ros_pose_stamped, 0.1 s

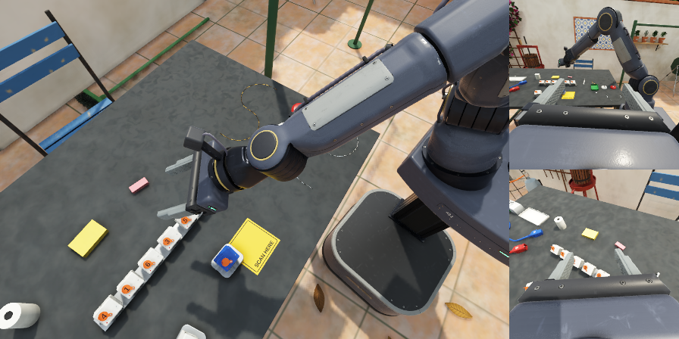R 619 -518 221, 58 -58 -57, -72 -69 -3, 77. L 295 71 400, 9 -99 -7, -100 -9 -4, 110. Camera 663 -274 677, -35 -32 -88, -69 72 2
right_pose: {position: {x: 0.6195, y: -0.5179, z: 0.2206}, orientation: {x: 0.812, y: -0.351, z: 0.433, w: 0.171}}
right_gripper: {position: 0.0774}
left_pose: {position: {x: 0.2952, y: 0.0706, z: 0.3995}, orientation: {x: 0.529, y: -0.506, z: 0.513, w: 0.449}}
left_gripper: {position: 0.1100}

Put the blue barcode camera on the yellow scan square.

right_pose: {position: {x: 0.6388, y: -0.4802, z: 0.1906}, orientation: {x: 0.776, y: -0.423, z: 0.422, w: 0.204}}
right_gripper: {position: 0.0744}
left_pose: {position: {x: 0.2952, y: 0.0708, z: 0.3996}, orientation: {x: 0.528, y: -0.506, z: 0.513, w: 0.449}}
